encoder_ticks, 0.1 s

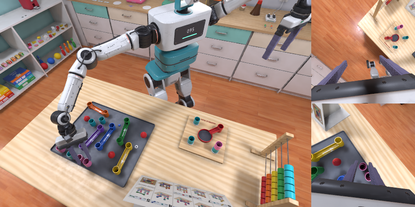R joints 83 90 -116 50 -45 47 -52, 360 -772 85, 43 -5 -90, -10 -100 0, 41. L joints 137 32 -121 74 -53 99 -147, 496 245 439, 0 0 -100, 0 -100 0, 128. Torso joints 342. Base. Camera 796 -585 899, -54 30 -78, 50 87 -2
2997,3071,724,2613,1534,2585,1454,41,3610,2417,667,2886,1450,3175,379,128,342,0,0,2048

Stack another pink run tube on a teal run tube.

2942,3036,694,2575,1645,2556,1392,41,3610,2417,667,2886,1451,3176,379,128,342,0,0,2048
